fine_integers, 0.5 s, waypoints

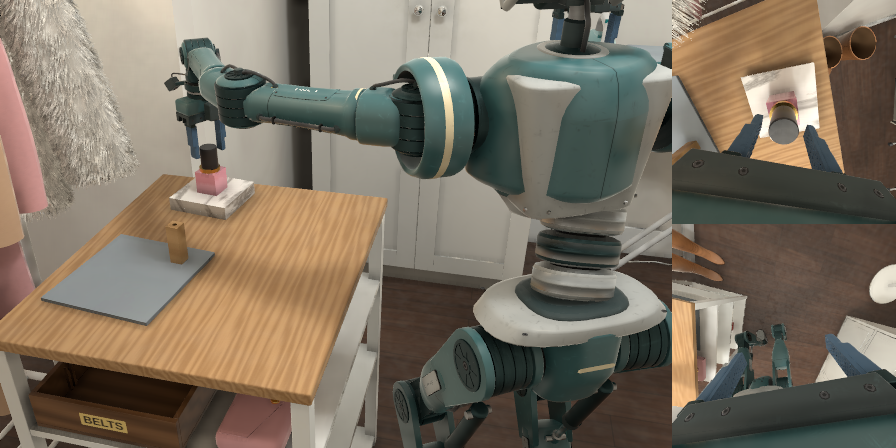R 347 -230 352, 0 0 -100, 0 -100 0, 110. L 540 527 131, 0 0 -100, 53 -85 0, 58. Base. Camera -842 573 700, 85 -21 -49, -24 -97 0
34750,-22962,35193,-31415,2,7,11000,53977,52711,13111,30194,8571,14,5766,0,0,0

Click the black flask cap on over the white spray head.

34734,-22978,35177,-31411,9,11,11000,51074,51361,20111,30193,8630,-8,8761,-12,-18,2
